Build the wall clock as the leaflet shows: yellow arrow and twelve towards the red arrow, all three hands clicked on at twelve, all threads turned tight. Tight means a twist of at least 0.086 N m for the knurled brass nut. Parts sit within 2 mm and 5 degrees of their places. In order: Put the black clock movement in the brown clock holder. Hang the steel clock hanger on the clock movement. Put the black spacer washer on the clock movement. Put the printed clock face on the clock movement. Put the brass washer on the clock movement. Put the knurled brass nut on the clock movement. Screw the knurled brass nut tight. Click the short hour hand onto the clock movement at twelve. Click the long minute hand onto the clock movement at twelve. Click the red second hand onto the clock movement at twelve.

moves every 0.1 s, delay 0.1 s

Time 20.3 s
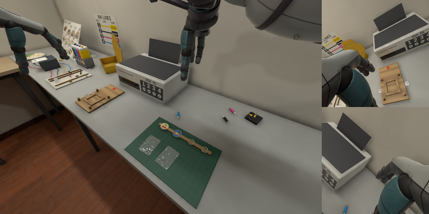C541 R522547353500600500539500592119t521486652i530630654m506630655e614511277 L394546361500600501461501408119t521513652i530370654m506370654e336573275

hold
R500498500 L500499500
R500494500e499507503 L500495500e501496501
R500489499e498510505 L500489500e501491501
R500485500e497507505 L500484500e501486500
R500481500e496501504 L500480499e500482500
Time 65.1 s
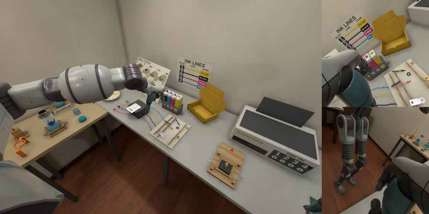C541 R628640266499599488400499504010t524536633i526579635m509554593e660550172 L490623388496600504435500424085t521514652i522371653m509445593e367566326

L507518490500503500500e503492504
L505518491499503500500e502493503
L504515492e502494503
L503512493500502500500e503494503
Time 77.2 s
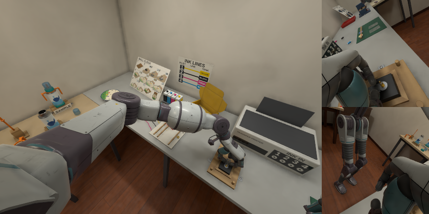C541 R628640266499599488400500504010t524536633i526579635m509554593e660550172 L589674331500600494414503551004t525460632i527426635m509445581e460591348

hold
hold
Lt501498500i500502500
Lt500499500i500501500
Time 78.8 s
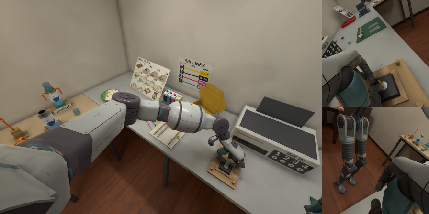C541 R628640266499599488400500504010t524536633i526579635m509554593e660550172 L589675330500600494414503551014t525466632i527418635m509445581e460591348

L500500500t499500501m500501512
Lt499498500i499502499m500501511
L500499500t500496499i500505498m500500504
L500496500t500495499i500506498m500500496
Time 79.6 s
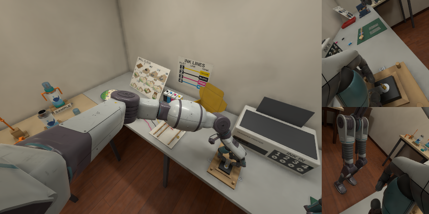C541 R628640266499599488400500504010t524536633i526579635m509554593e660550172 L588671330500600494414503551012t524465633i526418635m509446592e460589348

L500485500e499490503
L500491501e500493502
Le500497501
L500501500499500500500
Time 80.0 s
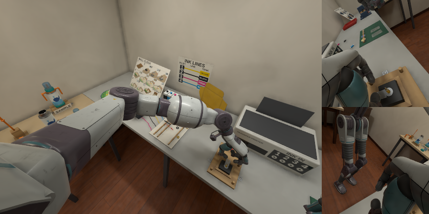C541 R628640267499599489400500504010t524536633i526579635m509554593e660550172 L589665331500600494414503551013t524465633i526418635m509446593e459586350

hold
hold
hold
hold
L500500499
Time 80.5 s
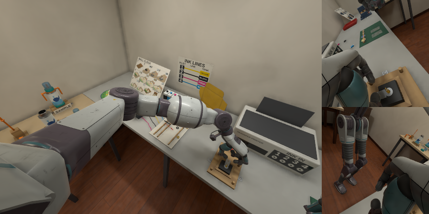C541 R628640266499599488400500504010t524536633i526579635m509554593e660550172 L589665330500600493414503551013t524465633i526418635m509446593e459586350

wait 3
L492496509500495500500t500499500i500501500
L482492519500489500500t500497499i500503499m500500498
L472491531500484501500t500499500i500501500m500499500e464485508
L465493536499482501500m500500501e459484507
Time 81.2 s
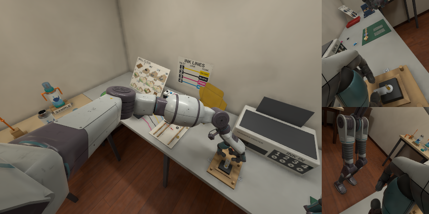C541 R628640266499599488400499504010t524536633i526579635m509554593e660550172 L585664334500600493411503545011t524464633i526419635m509446592e454585351

L460494544499479501500e453485505
L457496548499478501500e450487502
L455498549499477501500e452488499
L455499549499477501500e454488497
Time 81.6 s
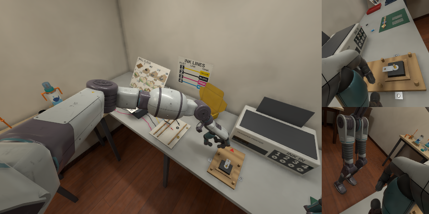C541 R628640266499599488400499504010t524536633i526579635m509554593e660550172 L570661351501600492402502518011t524464633i526419635m509446593e436578353

L455499550499477501500e457489495
L454501549498477501500e460491494
L454502550499477500500e462492493
L455502550499477500500e466493492
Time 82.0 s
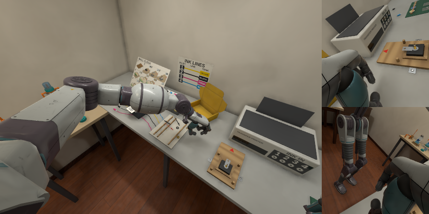C541 R628640266499599488400499504010t524536633i526579635m509554593e660550172 L551661371503599490401501485011t524464633i526419635m509446593e418574351

L456504548499477501500e470496492
L457504547499478501500e474497492
L463506539499480501500e479499493
L472504531500484500500e485500495
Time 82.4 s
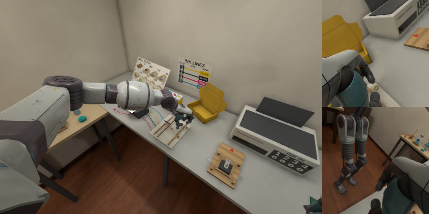C541 R628640266499599488400499504010t524536633i526579635m509554593e660550172 L531663393506599489413500451011t524464633i526419635m509446593e404572347

L485504517501491500500
L495502506
hold
hold
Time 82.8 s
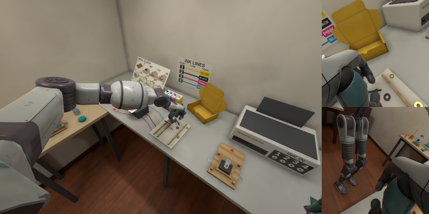C541 R628640266499599488400500504010t524536633i526579635m509554593e660550172 L525663399507599490419500442011t524464633i526419635m509446593e401572346

L502512498
L504523496501500500500
L505531494
L506528495501501500500
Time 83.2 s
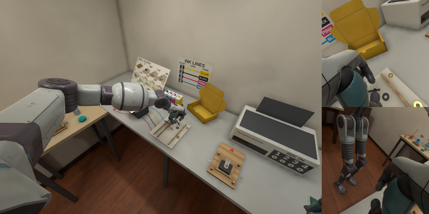C541 R628640266499599488400500504010t524536633i526579635m509554593e660550172 L526668398507599490419500442011t524464633i526419635m509446593e403575346

L504523498e508509500
L501518499501500500500e506506500
L500511500
L499507499
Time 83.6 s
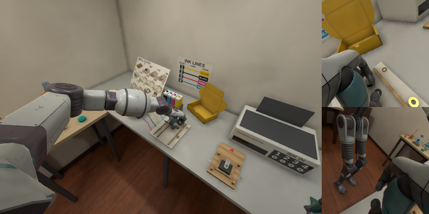C541 R628640266499599488400500504010t524536633i526579635m509554593e660550172 L528677397507599491418501442011t524464633i526419635m509446593e406579346

L500503500
hold
hold
Lt500501501
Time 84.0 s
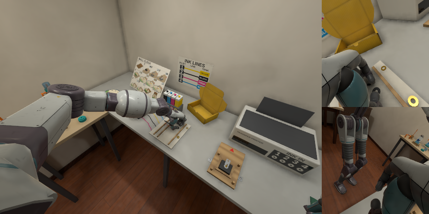C541 R628640266499599488400500504010t524536633i526579635m509554593e660550172 L528679397507599492418501442010t524463633i526419635m509446593e406580346

hold
L499502500t500502501
L499504500
L499505499
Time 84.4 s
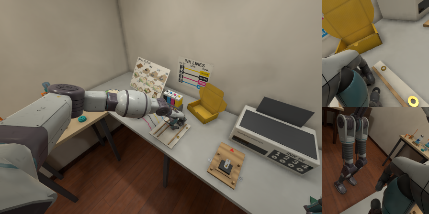C541 R628640266499599488400500504010t524536633i526579635m509554593e660550172 L528679397507599492418501442010t524463633i526419635m509446593e406580346

L500505499
Lt500502502
Lt500503503
hold
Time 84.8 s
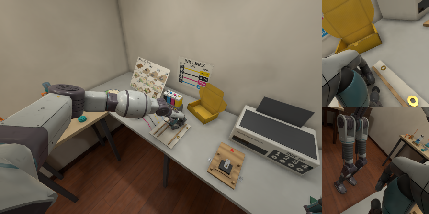C541 R628640266499599488400500504010t524536633i526579635m509554593e660550172 L528679397507599492418501442010t524463632i526419635m509446593e407580346

Lt500500502i500502500
Lt500497501i500505500
hold
L500504500i500505500
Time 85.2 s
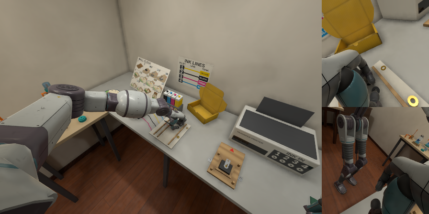C541 R628640266499599488400500504010t524536633i526579635m509554593e660550172 L528679397507599492418501442008t524463632i526421635m509446593e406580346

Lt500499502i500504501
Li500504501
Lt500499501i501505500
Lt500498501i500501499
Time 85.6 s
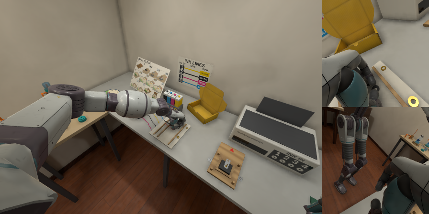C541 R628640266499599488400500504010t524536633i526579635m509554593e660550172 L528679397507599492418501442002t524459632i527427636m509446593e406580346

Lt500497501i500500499
Lt500497501
Lt500498502
Lt500498502
hold
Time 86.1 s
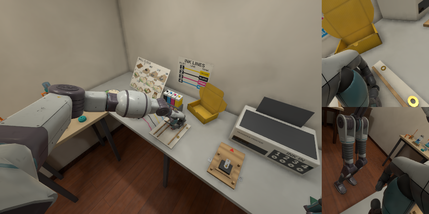C541 R628640266499599488400500504010t524536633i526579635m509554593e660550172 L528679397507599492418501442000t524454632i527426636m509446593e406580346

Lt500502501i500502499
L499504500t500501500i501504498m500500497
Lm500501496
Lm500501496
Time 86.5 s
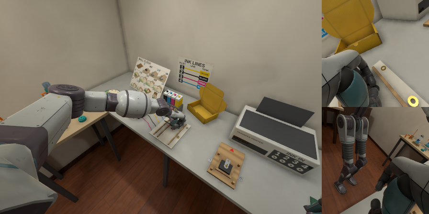C541 R628640266499599488400500504010t524536633i526579635m509554593e660550172 L528679397507599492418501442000t524455632i527426635m509446591e406580346

Lt500499501m500500496
Lm500500496
hold
Lm500500496
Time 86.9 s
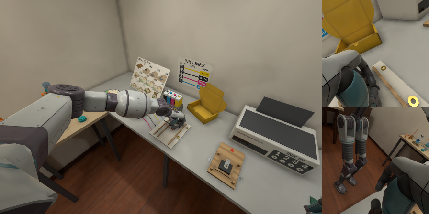C541 R628640266499599488400500504010t524536633i526579635m509554593e660550172 L528679397507599492418501442000t525455632i527426635m509447586e406580346

hold
hold
Lm500499499
hold
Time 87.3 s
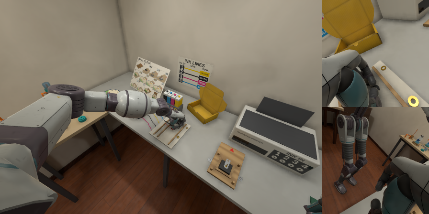C541 R628640266499599488400500504010t524536633i526579635m509554593e660550172 L528679397507599492418501442000t525455632i527426635m509446583e406580346

hold
hold
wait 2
L499499499
L499495499
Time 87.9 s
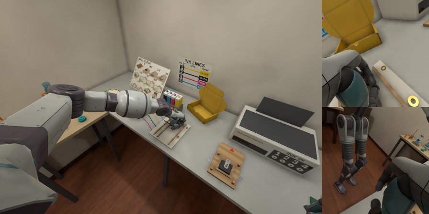C541 R628640266499599488400500504010t524536633i526579635m509554593e660550172 L528679397507599492418501442000t524455632i527427635m509445582e406580346

L500489499
L503484498t500499500i500502500
L508482491500501500500
L514482484500502500500t500499501i500501502m500500511
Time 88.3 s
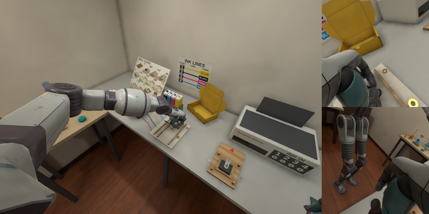C541 R628640266499599488400500504010t524536633i526579635m509554593e660550172 L529673395507599492418501442000t524454632i527430634m509445582e405578346

L521482475500503500500t500497501i500503502
L528482467499504500500t499496501i500504501e510495505
L529486465499504501500t499496500i500504500e513497505
L518493479t500498499i500503499m500500499e509499503
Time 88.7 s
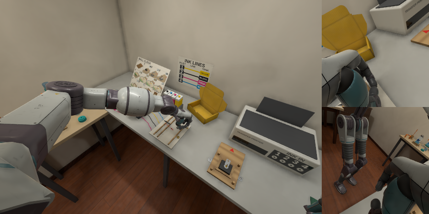C541 R628640266499599488400500504010t524536633i526579635m509554593e660550172 L539666384506599491416501446000t524450634i527433636m509446593e408577347

Lt501498498i501503498m500500496e503501501
Li501503498
Lm500500496
Lm500500496
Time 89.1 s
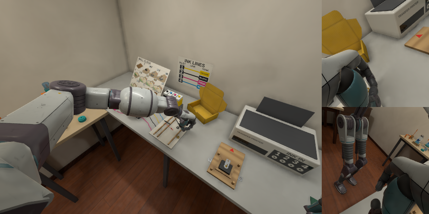C541 R628640266499599488400500504010t524536633i526579635m509554593e660550172 L540666382506599491415500447000t524450633i528434636m509446589e409577347

hold
L500500500
R500500500 L496496505t500500499i500500499m500500501
L490490512500499500500t500507501i499493500m500500503
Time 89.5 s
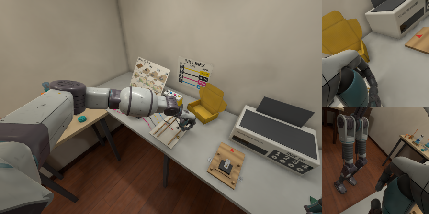C541 R628640266499599488400499504010t524536633i526579635m509554593e660550172 L540665382506599491415500447000t524451633i528434635m509446586e408576348

L481489522500498500500t500514502i498485500m500500506
L474492530499497499500t500514501i498486500m500500506
L472497532499497499500
L474501530499497499500e490493498
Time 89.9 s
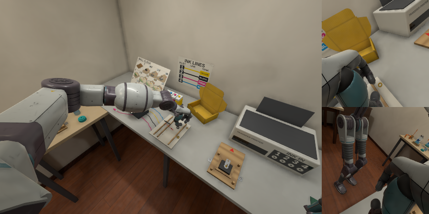C541 R628640266499599488400500504010t524536633i526579635m509554593e660550172 L532662392507599491417500444011t524464634i526420635m509446592e404574347

L483503521
L492502510
hold
hold
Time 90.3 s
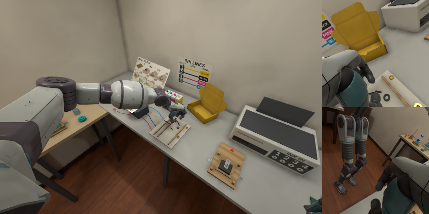C541 R628640266499599488400500504010t524536633i526579635m509554593e660550172 L526663398508599490418501443014t524466634i526418635m509446593e401572346

L500501500
L501509499
L502517498501500501500
L503522496
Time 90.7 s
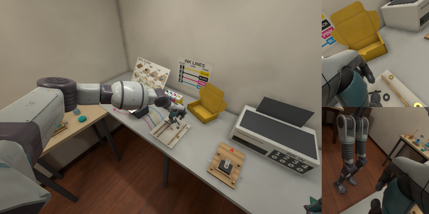C541 R628640266499599488400500504010t524536633i526579635m509554593e660550172 L526665399508599490418501443014t524466634i526418635m509446593e402573346

L503521496
L503521497501500500500
L502520498
L501519498
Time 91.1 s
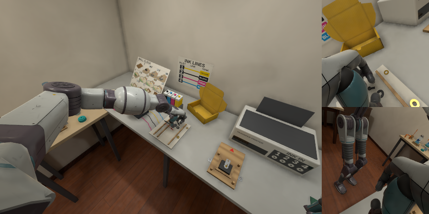C541 R628640266499599488400500504010t524536633i526579635m509554593e660550172 L527674397507599491418500443014t524466634i526418635m509446593e404577346

L500515499
L500512499
L500506501e503500501
L500503500
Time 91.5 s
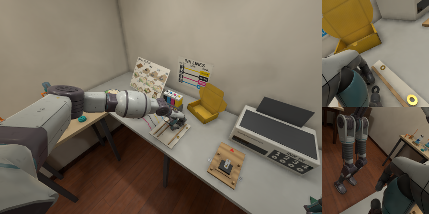C541 R628640266499599488400500504010t524536633i526579635m509554593e660550172 L528679397507599491418501443014t524466633i526418635m509446593e406581345

L500502500
hold
L500502500
Li500499500
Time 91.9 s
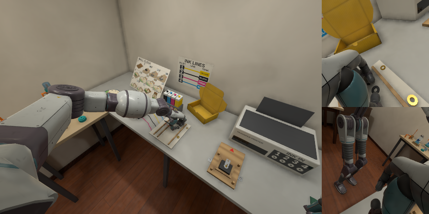C541 R628640266499599488400500504010t524536633i526579635m509554593e660550172 L528679397507599492418501443013t524466633i526418635m509446593e406580346

hold
Lt500498500i500502500
Lt500495500i500504500
L500503500i500505500
Li501504500
Li501504501
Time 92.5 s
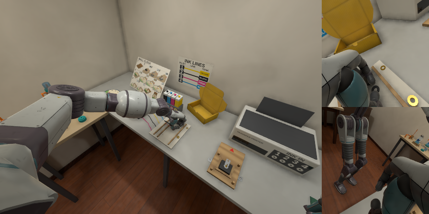C541 R628640266499599488400500504010t524536633i526579635m509554593e660550172 L528679397507599492418501443007t524461633i526423635m509446593e406581346

Li500504501
Lt500499501i500504501
Lt500497500i500505500
Lt500496500i501505500
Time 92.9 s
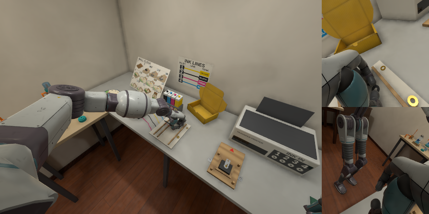C541 R628640266499599488400500504010t524536633i526579635m509554593e660550172 L528679397507599492418501443003t524460633i527428635m509446593e406581346

Lt500496500i501505500
Lt500497501i501504501
Lt500497501i500504501
Lt500497500
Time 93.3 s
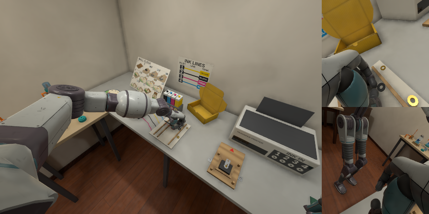C541 R628640266499599488400500504010t524536633i526579635m509554593e660550172 L528679397507599492418501443000t524456633i528433635m509446593e406581346

Lt500496500
Lt500496500
Lt500496500
Lt500499500
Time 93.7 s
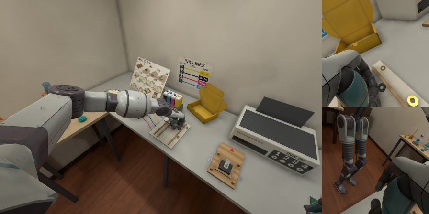C541 R628640266499599488400500504010t524536633i526579635m509554593e660550172 L528679397507599492418501443000t524452633i528435635m509446593e406581346

Lt500499499i500503499m500500499
Lt501498498i501504498m500501496
hold
Lt500498499m500500496
Lm500500496
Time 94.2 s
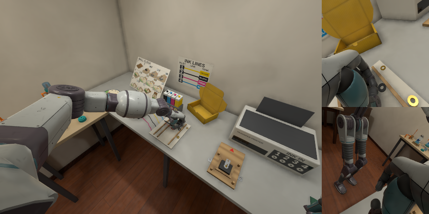C541 R628640266499599488400500504010t524536633i526579635m509554593e660550172 L528680397507599492418501443000t524452632i528436635m509446589e406581346

Lm500500496
Lm500500496
Lm500500497
Lm500499497
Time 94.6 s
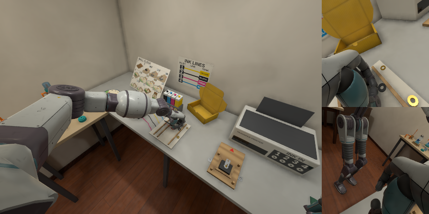C541 R628640266499599488400500504010t524536633i526579635m509554593e660550172 L528680397507599492418501443000t524452632i528436635m509446584e406581346

hold
hold
L499501499i500501500
L499499499t500503500i499495500m500500503
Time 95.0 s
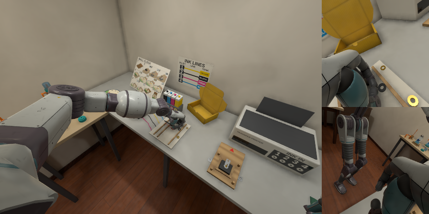C541 R628640266499599488400500504010t524536633i526579635m509554593e660550172 L528680397507599492418501443000t524452632i528436635m509445582e406581346

L499497499t500511502i498486501m500500507
L500494500t500515501i497482500m500501509
L500491500t500512501m500500507
L500489500t500506500m500500504
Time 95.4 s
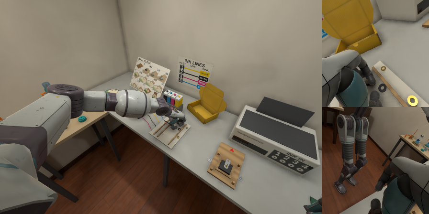C541 R628640266499599488400500504010t524536633i526579635m509554593e660550172 L528677397507599492418501443013t524465634i526418635m509446591e405580345

L500486500i500498500
L500482500
L499481502
L497481504
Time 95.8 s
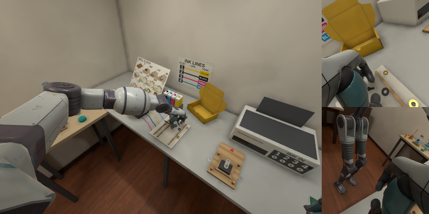C541 R628640266499599488400500504010t524536633i526579635m509554593e660550172 L528671397507599492418501443016t524467634i526416635m509446593e404578346

L496482505e495488502
L496483505
L498489503
hold
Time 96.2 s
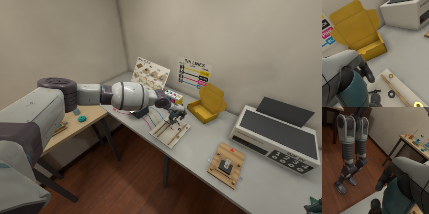C541 R628640266499599488400500504010t524536633i526579635m509554593e660550172 L526664399507599492418501443016t524467634i526416635m509446593e402573346

hold
hold
L502508496500495500500
L504516492500489500500
L505522489500487500500
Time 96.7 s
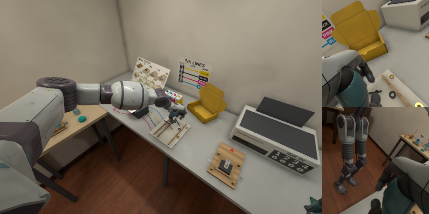C541 R628640266499599488400500504010t524536633i526579635m509554593e660550172 L526664398507599492419501441016t524467634i526416635m509446593e402573346

L505520490500487499500
L504520489500487499500
L504520490500488499500
L503518493501493500500
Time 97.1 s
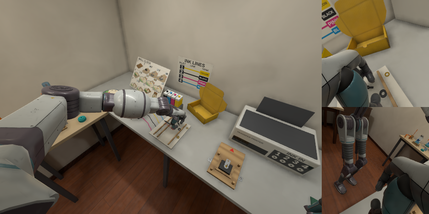C541 R628640266499599488400500504010t524536633i526579635m509554593e660550172 L528673394509599492432501427016t524467634i526416635m509446593e402581344

L501516498
L500511500e503503500
L500507500500500500500
hold
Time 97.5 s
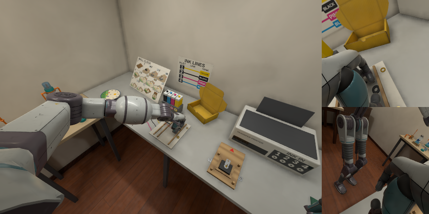C541 R628640266499599488400500504010t524536633i526579635m509554593e660550172 L529679393510599494436501423015t524467633i526416635m509446593e404586342

L500503499
hold
hold
Lt500497500i500503500
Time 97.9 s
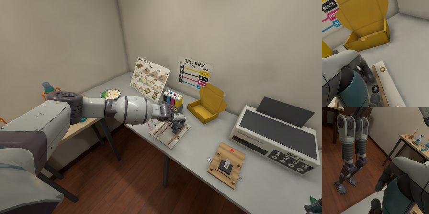C541 R628640266499599488400500504010t524536633i526579635m509554593e660550172 L529679393510599494437501423015t524467633i526416635m509446593e404586343

Lt500495500i500505500
hold
Li500504501
Li500504501
